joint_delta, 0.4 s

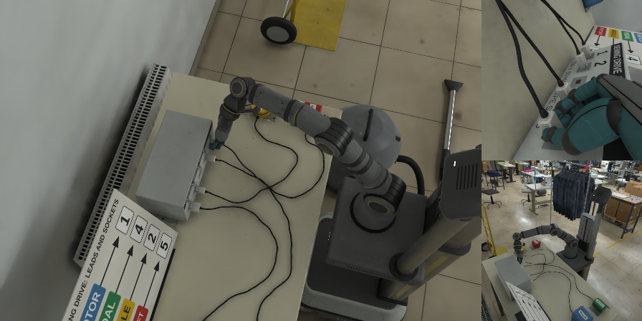R joints 13 41 -10 62 52 77 -128, 598 -51 57, 37 1 -93, 3 100 3, 11, tips 15 28 104, 18 52 106, 5 53 105. Torso joints 454. Base. Camera 317 716 1633, 11 -42 -90, -97 -26 0

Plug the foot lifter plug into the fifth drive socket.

R500497499505501490497489t501520491i498485494m500492497 B500500500
